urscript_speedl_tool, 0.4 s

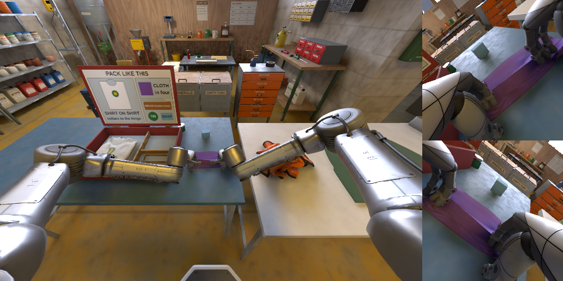R 58 632 484, -2 100 -2, -10 2 99, 34, tips 15 28 134, 25 78 135, 6 77 135, -12 75 131. L -104 632 478, 2 100 -2, -10 -2 -99, 35, tips 15 -28 134, 24 -79 134, 7 -79 134, -12 -74 132. Base. Head 0 42. Camera 649, 0 67 74, 100 0 0

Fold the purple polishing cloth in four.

speedl(in_tool([0.001, 0.011, 0.000, 0.00, 0.00, 0.00]), a=5) # right
rq_move(70) # right
set_thumb([-0.005, -0.033, -0.001]) # right
set_index([-0.002, 0.036, -0.005]) # right
set_middle([0.000, 0.046, -0.006]) # right
set_ring([0.000, 0.035, 0.000]) # right
speedl(in_tool([0.001, -0.010, 0.000, 0.00, 0.00, 0.00]), a=5) # left
rq_move(70) # left
set_thumb([-0.006, 0.033, 0.000]) # left
set_index([0.000, -0.043, -0.003]) # left
set_middle([-0.001, -0.044, -0.004]) # left
set_ring([0.000, -0.034, 0.000]) # left
set_base([0.000, 0.000, 0.000])
set_head([0.00, 0.00])
